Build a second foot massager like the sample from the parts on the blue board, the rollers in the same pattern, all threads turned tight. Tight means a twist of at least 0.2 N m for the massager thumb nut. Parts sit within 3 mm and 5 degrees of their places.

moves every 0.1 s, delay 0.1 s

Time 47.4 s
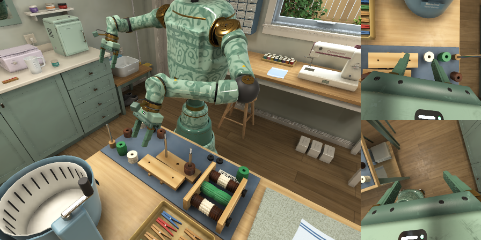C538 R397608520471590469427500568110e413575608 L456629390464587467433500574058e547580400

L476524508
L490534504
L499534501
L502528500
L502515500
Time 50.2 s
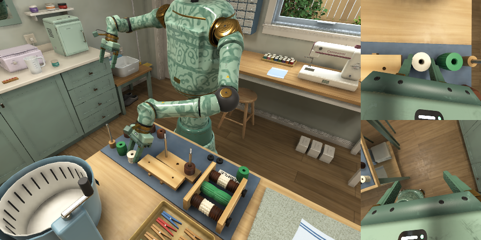C538 R397608520471590468427500568110e413575608 L449655392463587467433500574040e540592406

hold
L501482500
L501463500
L503450499
L506447499
L512447498
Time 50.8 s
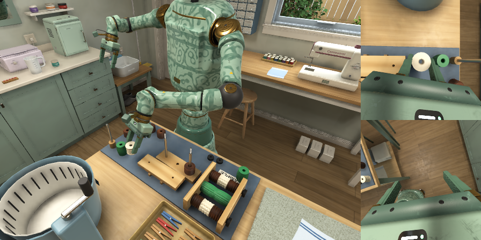C538 R397608520471590468427500568110e413575608 L450636392462587467433499575040e543584402

L519449497
L530455494
L539463492
L546474491
L551484491
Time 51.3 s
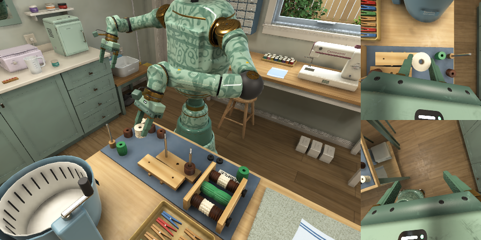C538 R397608520471590468427500568110e413575608 L467615388462587467433499575040e559572398

L554493491
L555499490
L555502490
L555504490
L554504490
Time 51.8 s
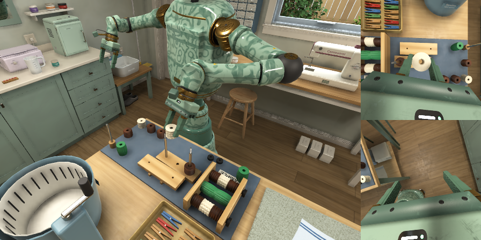C538 R397608520471590468427500568110e413575608 L496614383462587467433499575040e588558406

L550503491
L540503493
L528502495
L514501497
hold
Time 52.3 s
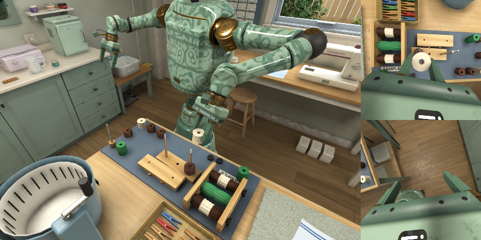C538 R397608520471590468427500568110e413575608 L514615380462587467433500575040e602546416

hold
L500500501
L499500499
L492501493
L483502486
L482505484
